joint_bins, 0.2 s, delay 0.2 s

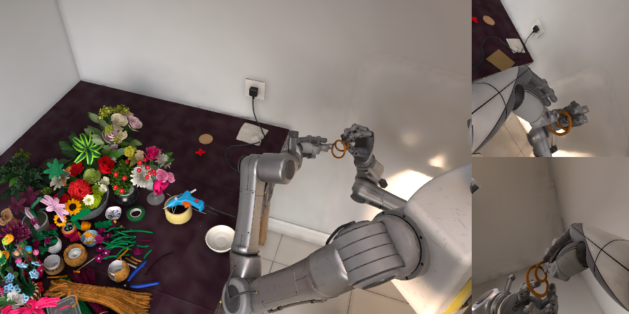R joints 9 12 -32 97 -3 60 71, 478 -32 332, -1 88 47, 27 -45 85, 0, tips 18 44 133, 25 58 135, 6 57 134, -11 47 60. L joints 19 27 -7 123 -113 70 -96, 494 28 322, -13 -98 -17, -90 4 43, 17, tips 16 -34 134, 25 -67 135, 7 -67 135, -11 -43 71. Torso joints 740. Camera -210 648 1176, 64 -30 -71, -42 -91 0

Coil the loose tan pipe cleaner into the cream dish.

128 128 128 128 128 128 128 0 128 128 128 128 128 128 128 128 128 128 128 128 124 136 141 123 144 131 117 67 128 129 128 128 127 128 128 127 128 128 128 128 128
